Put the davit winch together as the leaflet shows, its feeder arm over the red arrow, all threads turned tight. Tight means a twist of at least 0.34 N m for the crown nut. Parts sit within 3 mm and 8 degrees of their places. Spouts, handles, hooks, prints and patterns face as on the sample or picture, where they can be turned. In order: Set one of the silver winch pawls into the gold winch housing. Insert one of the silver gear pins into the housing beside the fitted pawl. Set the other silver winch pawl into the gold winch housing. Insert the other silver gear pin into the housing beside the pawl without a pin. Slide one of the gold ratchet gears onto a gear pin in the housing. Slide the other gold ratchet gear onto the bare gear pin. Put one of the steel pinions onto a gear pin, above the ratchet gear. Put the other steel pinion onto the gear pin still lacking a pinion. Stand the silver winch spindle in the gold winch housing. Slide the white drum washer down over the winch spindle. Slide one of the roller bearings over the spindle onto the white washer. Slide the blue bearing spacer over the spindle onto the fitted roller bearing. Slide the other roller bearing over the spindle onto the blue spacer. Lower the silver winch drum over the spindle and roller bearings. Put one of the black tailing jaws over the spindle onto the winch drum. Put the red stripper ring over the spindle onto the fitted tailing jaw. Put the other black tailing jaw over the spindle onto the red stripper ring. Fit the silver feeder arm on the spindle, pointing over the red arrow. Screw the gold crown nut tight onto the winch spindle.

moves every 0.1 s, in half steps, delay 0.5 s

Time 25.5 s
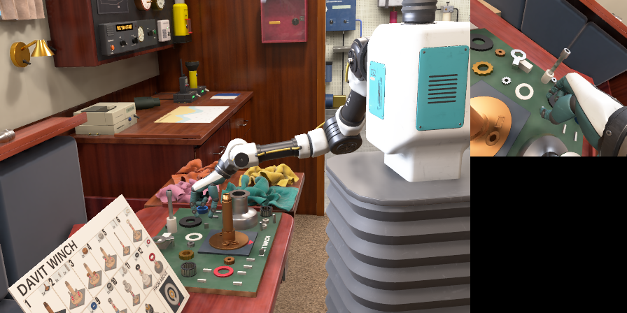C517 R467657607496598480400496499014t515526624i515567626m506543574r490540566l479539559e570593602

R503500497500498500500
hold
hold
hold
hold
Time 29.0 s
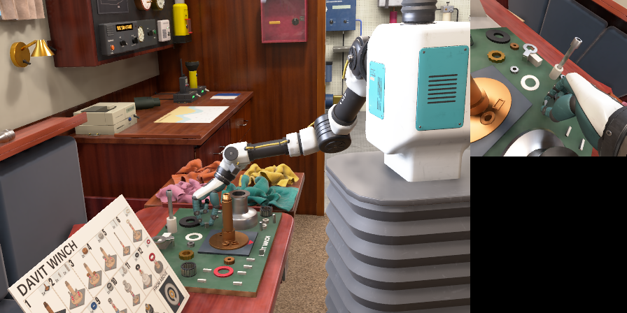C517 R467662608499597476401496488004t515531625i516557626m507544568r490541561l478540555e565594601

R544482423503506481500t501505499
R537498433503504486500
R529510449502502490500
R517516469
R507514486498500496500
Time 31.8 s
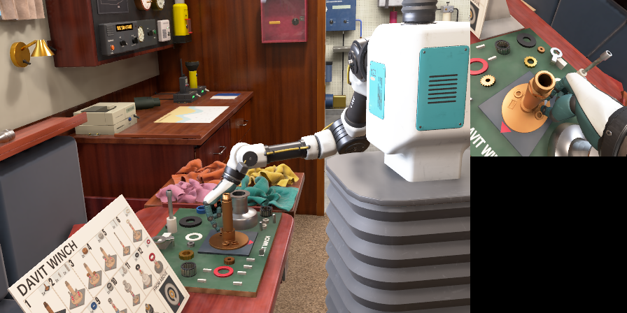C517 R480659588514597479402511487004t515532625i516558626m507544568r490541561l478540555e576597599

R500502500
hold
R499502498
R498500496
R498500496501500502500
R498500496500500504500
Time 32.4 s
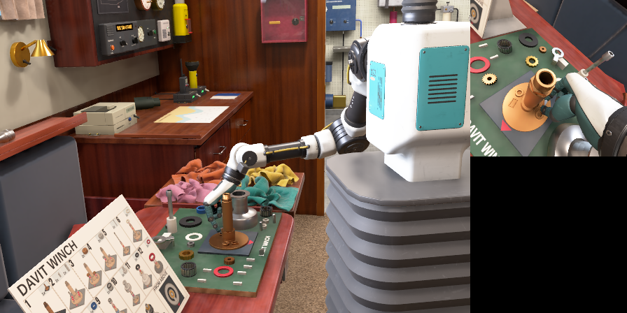C517 R481660588514597479402511486004t515532625i516558626m507544568r490541561l478540555e576597599

R499500498500500504500
R499498498500500504500
R502498499500500506500
R504498498499500507500
R504498498498500505500
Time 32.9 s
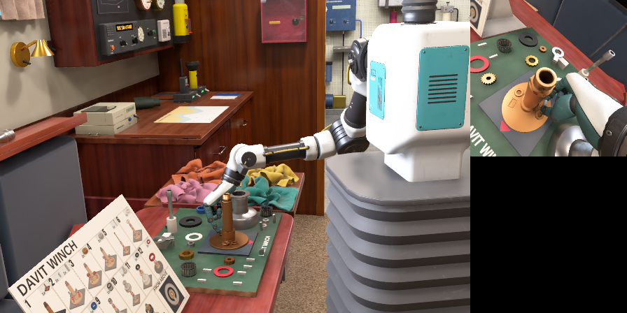C517 R480660588513597479402511485004t515532625i516558626m507544568r490541561l478540555e576597599

hold
R501496497501500502500
hold
hold
hold
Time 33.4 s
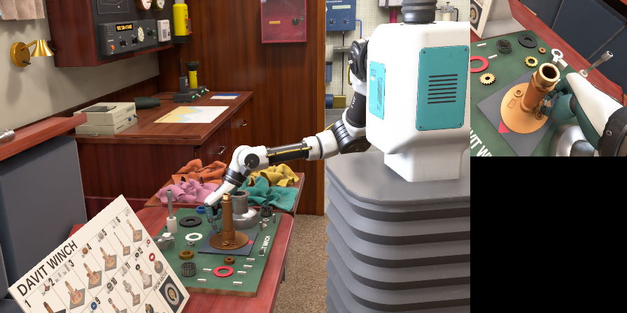C517 R480661588508597478401505485004t515532625i516558626m507544568r490541561l478540555e579596600

Rt501502499i500498499
Rt500501500i500499500
Rt500498500i500502500
Rt500496500i500504500
Rt500495500i499507500m500500502r500500501l500500501
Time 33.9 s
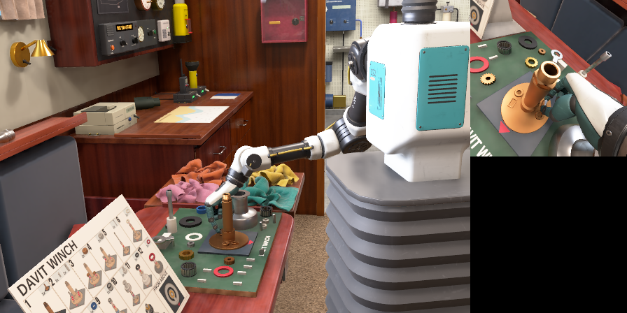C517 R480661588508597478401504485004t515532625i516558626m507544568r490541561l478540555e579596600

Rt500495500i499506500m500499503r500500502l500500502
Rm500500505r500499503
Rt499500500i500501500m500499503r500499503l500500502
Rt500503500m500500502
Rm500500502r500500502
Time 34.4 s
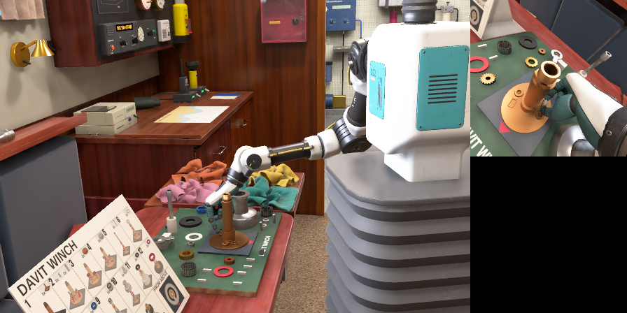C517 R480661588508597478401505485008t516529624i516560626m507544568r490541561l478540555e579596600

Rt500503500l501499502
hold
Rl500499501
R500496500t500499500i500501500
R499490503t499498499
R497482503
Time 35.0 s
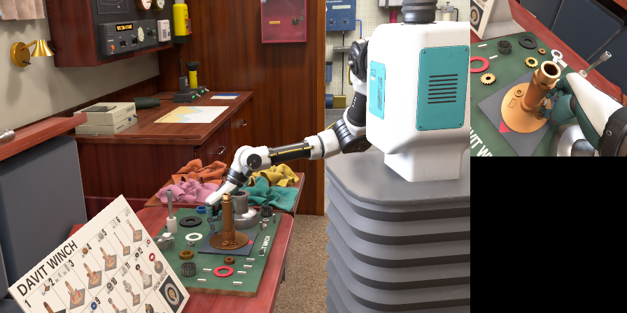C517 R480661588508597478401505485011t515529625i515565626m507543574r491540566l479539560e579596600

R498476505t500499500l501500500
R500474506500502500500
R512478504500508500500
R523480499500514500500
R533482497500522500500
R536478498499528503500
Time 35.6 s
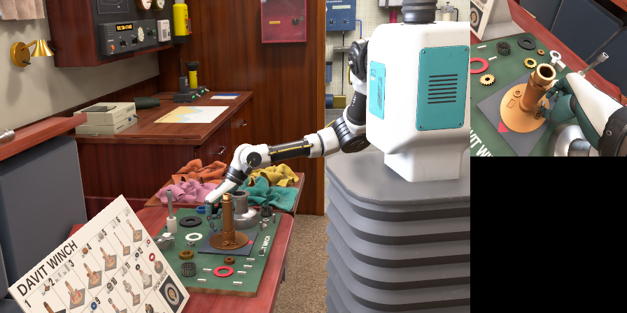C517 R480658589508597478401504485013t515527624i515566626m507543574r491540566l478539559e579594602

R538478497500532504500
R538480497500536504500
R534482499499540503500
R533484501499540503500
R531486502501538502500
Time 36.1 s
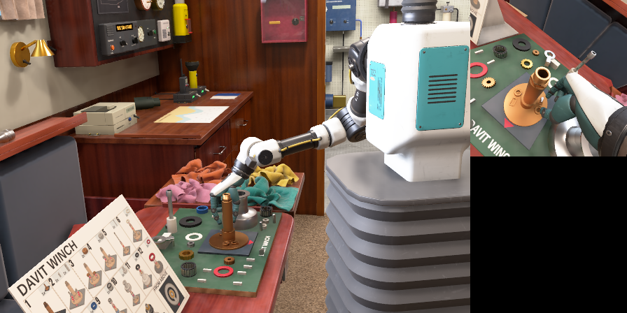C517 R486653590504597477400504500013t515527624i515566626m507543574r491540566l479539560e586586609

R532488504501538502500
R531492507501540502500
R531494507502540504500
R530498509502538504500
R529502512502538504500
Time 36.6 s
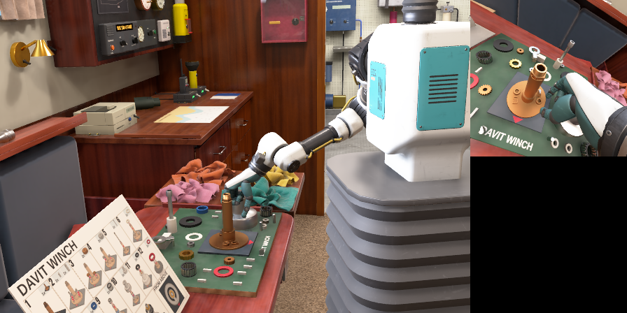C517 R495649590493597478406501535013t515527624i515566626m507543574r491540566l479539560e596579612

R530508514501538502500
R530512514501538502500
R528516516503536501500
R526520520503536501500
R521522519503530501500
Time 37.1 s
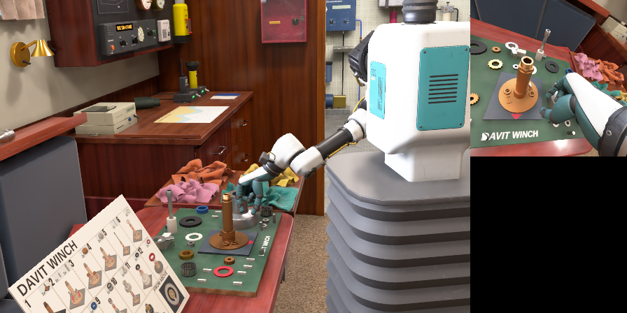C517 R503649593483597483423498564013t515527624i515566626m507543574r491540566l479539560e603580609

R517520515503522501500
R510518509503512501500
R506516504500506500500
hold
hold
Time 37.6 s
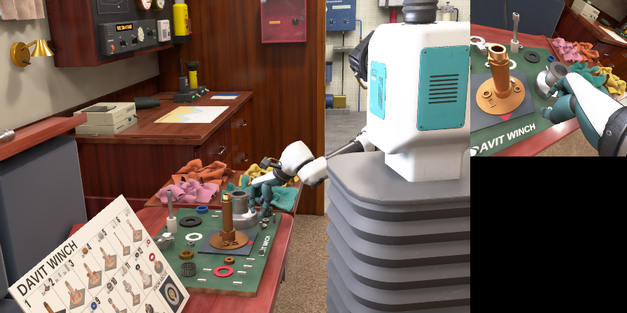C517 R509653598478597490443496582013t515527624i515566626m507543574r491540566l479539560e610588598

hold
hold
hold
R497498499
hold
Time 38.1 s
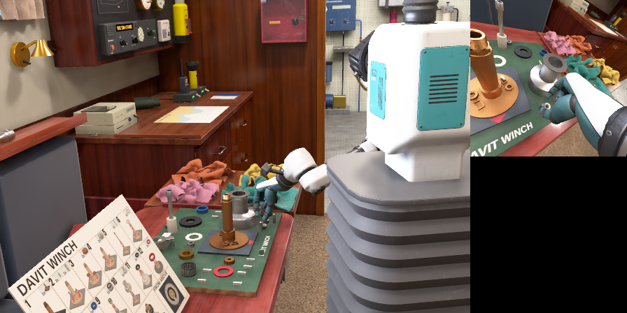C517 R510657600477597491448495585013t515527624i515566626m507543574r491540566l479539560e612591595

R497498497
R497498497
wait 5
R499508498
R501520497
R501526497
R501524497
R499514498
hold
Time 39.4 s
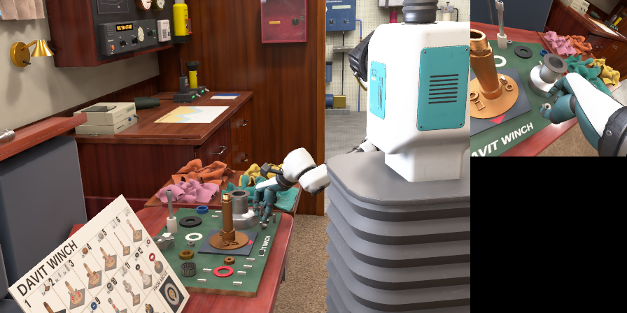C517 R510657600477597491448495585013t515527624i515566626m507543574r491540566l479539560e612592594

hold
hold
Rt500505500i500493500
hold
Rt500505500i501492500
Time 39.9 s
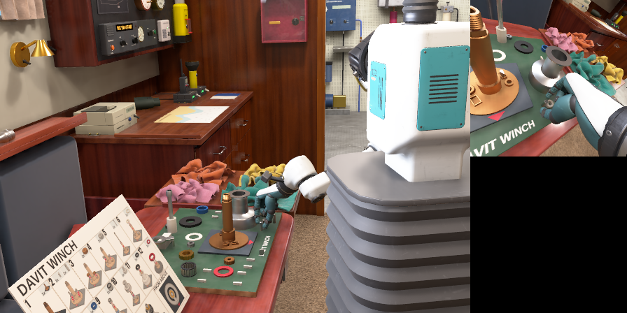C517 R511662599477597491448495585013t515527624i515566626m507543574r491540566l479539560e612595590

Rt500505500i501492500
Rt500504500i501493500
Rt500505500i501493499
Rt500501499
Rt500507498i501490497m500500499r499500499l500500499
Rt501513496i502486495m500500497r500500497l500500497
Rt502517494i503485494
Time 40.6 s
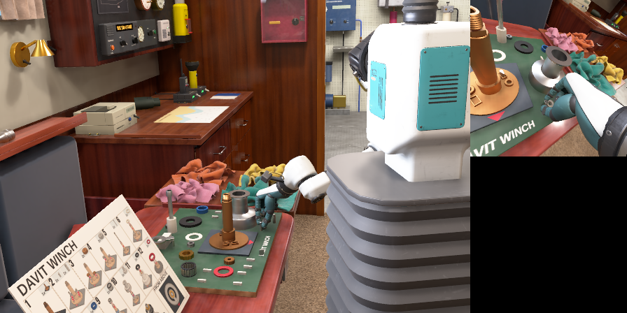C517 R511662599477597491448495585001t515534625i516557627m507543574r491540566l479539560e612595590

Rm500500497r500500497
Rt501517494i502484494m500500497r500500497l501501498
Rt502515495m500500497l501501498
Ri502482493m500500497r500500497l501501498
Rm500500497r500500497l500500498
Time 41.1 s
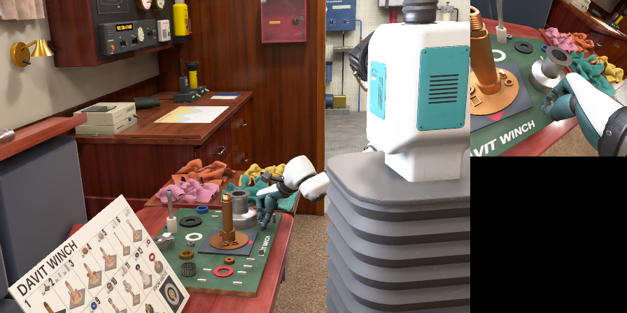C517 R511662599477597491448495585000t515534625i517553626m507543572r490540563l479539557e612595590

hold
R499490498i502484494m500500497r500501498l500500498
R498482496
R497474497
R494472496503498501500m500501498r499501499l500501499
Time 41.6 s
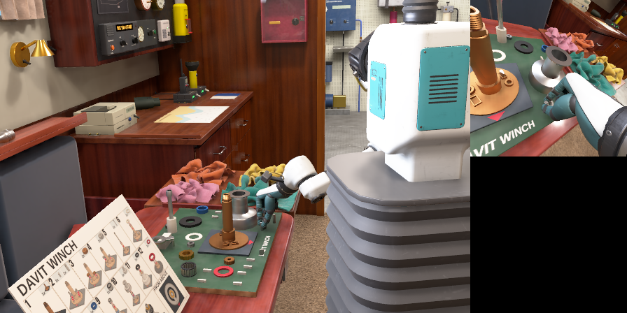C517 R511662599477597491448495585000t515535624i517553626m507543568r491540559l479540554e612595590

R481468491503496501500
R470468484502494499500
R448468474500488500500m500501499r500501499l500501499
R432474468502482499500
R421484461503480501500
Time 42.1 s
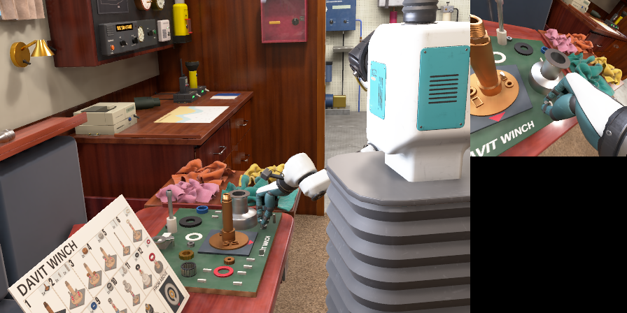C517 R511659599477597491448495585000t515535624i516553626m507543565r491541558l479540552e612593593

R424496463503482501500
R439508469503486501500
R456514477501490502500
R478516488
R491514495
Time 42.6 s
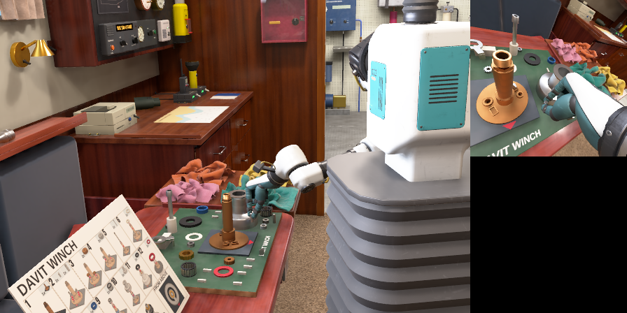C517 R497652593478597490438494579000t515535624i516553626m507545563r490542556l478542551e603601588

R499508498
R499502498
hold
hold
hold
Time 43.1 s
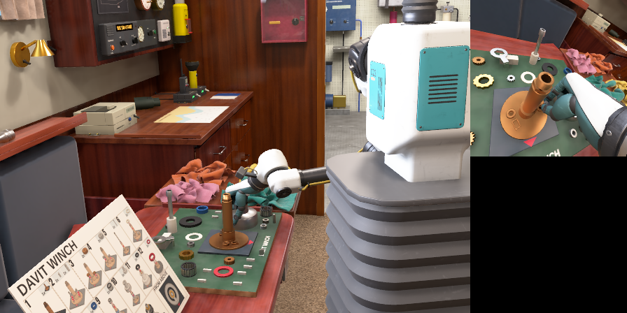C517 R488656589478597489433493574000t515535624i516553626m507545563r490542556l478542551e596608579

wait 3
R499498498501500502500
R500500500500500504500
R500504500
R500506500
R499506498t504516495r500501500
R499504498
R499504498
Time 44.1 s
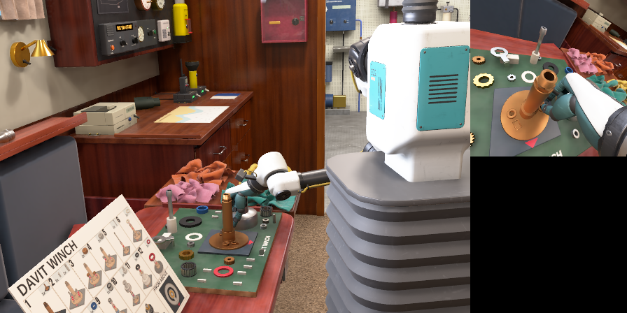C517 R488656589477597489433492574000t515535624i516553626m507545563r490542556l478542551e597608578

R499504498
hold
hold
R499504498
R499506498t501515495
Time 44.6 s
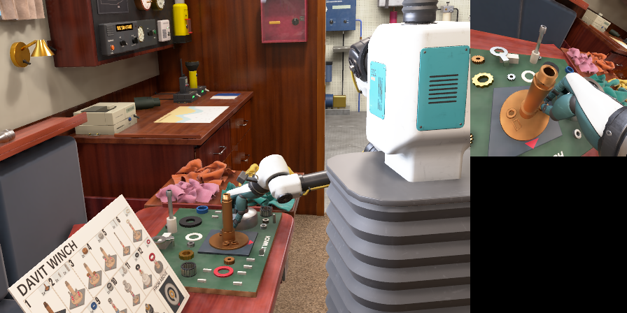C517 R488658589475596489433491574000t516535624i516553626m507545563r490543556l478542551e597609578

R501506497
R501506497
hold
R499506498
hold
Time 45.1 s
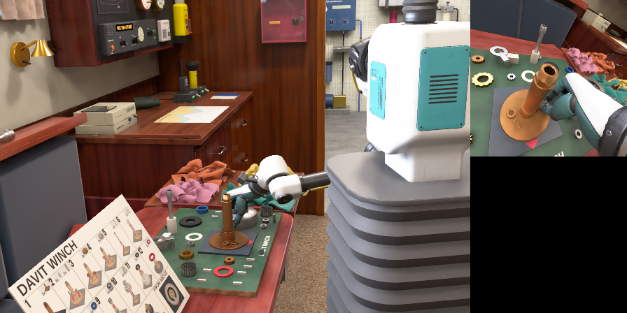C517 R488658589475596489433491574000t517535624i516553626m507545563r490543556l478542551e597609578

hold
hold
R502506499
hold
R502508499
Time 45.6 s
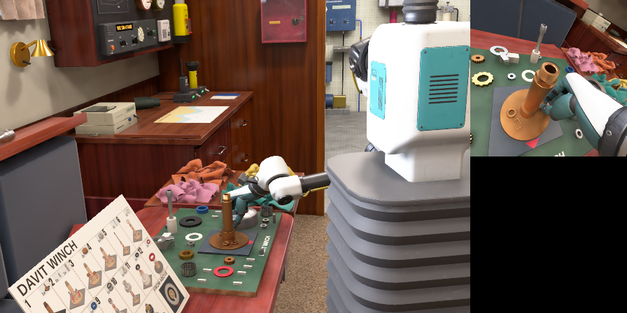C517 R488659589475596489433491574000t517535624i516553626m507545563r490543556l478542551e597609577

R502508499
R501508497t500515495
hold
hold
R500506500
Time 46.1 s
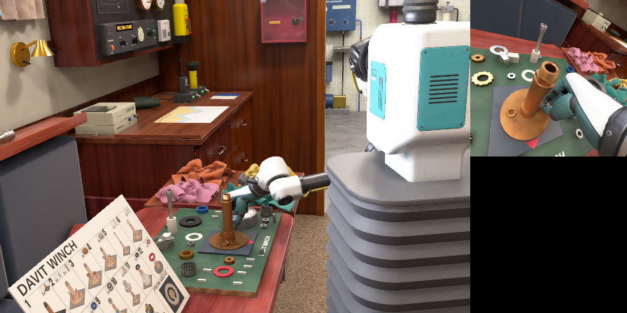C517 R488659589475596489433491574000t517535624i516553626m507545563r490543556l478542551e597609577

hold
R500504500
R499502498
R499498498
R499496498
R499496498
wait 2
R499496498500498500500t500508498i502492498
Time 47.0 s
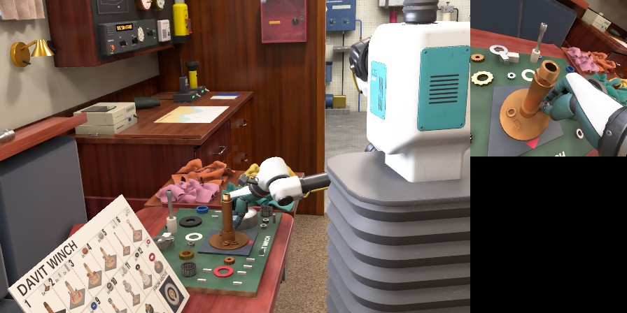C517 R488659589475596489433491574000t516535624i516553626m507545563r490543556l478542551e597609577

R499496498500496500500t501500500i500499500
Rt500498500i499502500
Rt500496500i499504500
Rt499490500i498515500m500499503r500499502l500499501
R499496498t499489500i499516498m500497504r500500504l501497503
R504490500500502500500t499495500i499510499m500500505r500499504l500499504
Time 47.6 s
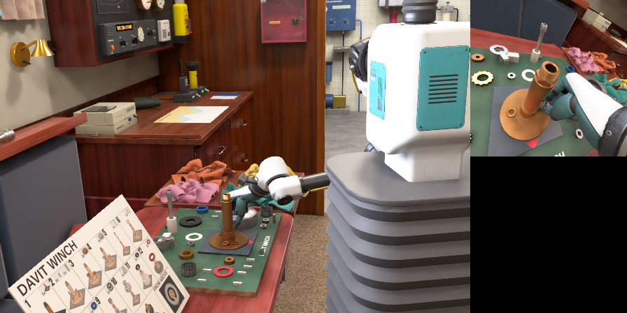C517 R488659589476596489432491573000t516534625i517554626m507545563r490543556l478542551e597609578

R507480501500504500500t499501499i500502499m500500503r500497504l500499503
R510474502t500503500m500500506r500497504l500501504
R510474502502498499500t500502500i500498500m499500506r500499505l501499504
R512480502505492496500l501499504
R511486500508484492500m500500502r500500502
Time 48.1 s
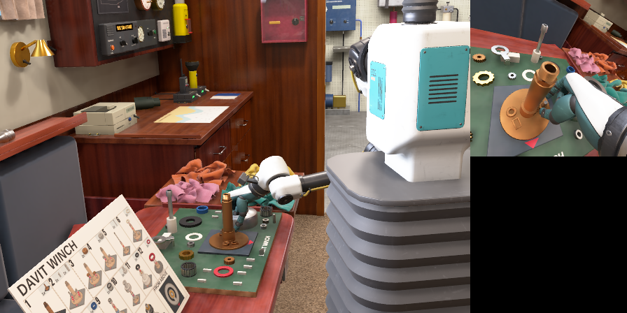C517 R488658589476596489432491573018t515523625i515569625m507543566r490542560l479540554e597608579

R513490499511478489500m500500501r500500501
R517494499514472486500m500500501
R517496499515468485500
R516498498518466486500
R514500496519466488500
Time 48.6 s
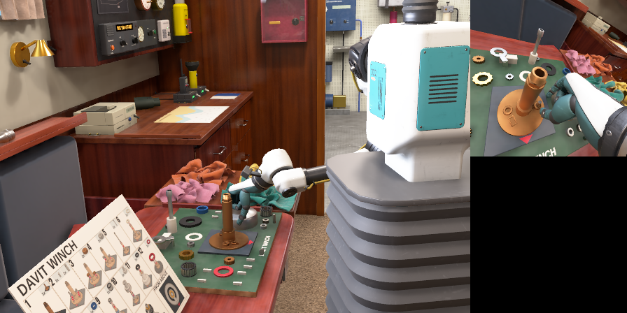C517 R491653590479597491428491568014t515526624i515568625m506543573r490540566l479539559e600605584

R514500496519468488500
R516502498521468489500
R517502495520468492500
R517502495518470492500
R518502497515476494500
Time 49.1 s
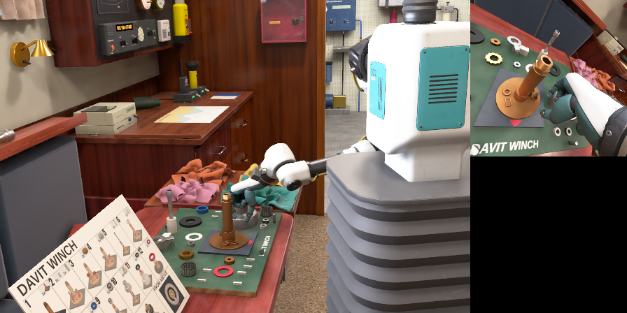C517 R496653591491600500412492547014t515526625i515568625m506543574r490540566l479539559e601600590

R514500498511482495500
R510500498508490499500
hold
R501498497502498499500
hold
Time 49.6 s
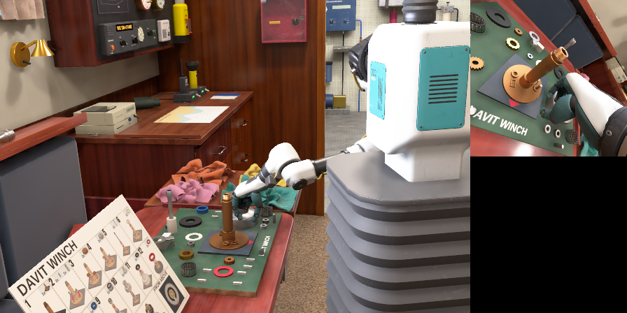C517 R501654591497599515402494520014t515526625i515568625m506543574r490540566l479539559e605598591

hold
hold
B499504500
B496513499
B492526497
